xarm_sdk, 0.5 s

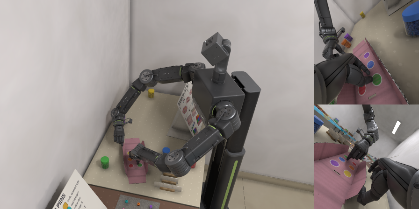R 516 -130 39, 4 50 -87, 6 86 50, 28, tips 13 11 90, 13 68 91, 5 37 63, -8 34 56, -18 33 50. L 444 -11 14, 0 0 -100, -1 100 0, 1, tips 13 -30 105, 13 -48 105, 6 -37 62, -8 -34 56, -18 -33 50. Base. Camera 696 1204 1335, -22 -78 -59, -97 23 6
right.set_servo_cartesian([515.5, -130.4, 38.7, 150.0, 0.0, 175.7])
right.set_gripper_position(299)
right.move_thumb(13.0, 11.2, 90.4)
right.move_index(13.3, 67.6, 91.5)
right.move_middle(4.9, 36.7, 62.8)
right.move_ring(-8.5, 33.6, 56.0)
right.move_little(-17.6, 32.9, 50.3)
left.set_servo_cartesian([444.1, -11.4, 14.2, -179.9, 0.1, -179.3])
left.set_gripper_position(5)
left.move_thumb(12.5, -29.6, 104.6)
left.move_index(13.3, -48.3, 105.3)
left.move_middle(5.5, -37.0, 62.0)
left.move_ring(-8.1, -34.0, 55.5)
left.move_little(-18.3, -33.2, 49.8)
base.move(0.0, 0.0, 0.0)

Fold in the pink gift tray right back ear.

right.set_servo_cartesian([481.1, -92.3, 30.3, 150.1, -0.1, 175.8])
right.set_gripper_position(296)
right.move_thumb(13.1, 11.0, 90.2)
right.move_index(13.2, 67.3, 91.5)
right.move_ring(-8.6, 34.4, 55.4)
right.move_little(-18.1, 32.9, 50.3)
left.set_servo_cartesian([443.7, -10.2, 4.3, -180.0, 0.0, -179.2])
left.set_gripper_position(6)
left.move_thumb(13.5, -30.6, 104.6)
left.move_index(12.3, -50.9, 106.0)
left.move_middle(5.5, -36.9, 62.0)
left.move_ring(-8.1, -34.0, 55.6)
left.move_little(-18.2, -33.2, 49.9)
base.move(-0.1, 0.0, 0.0)
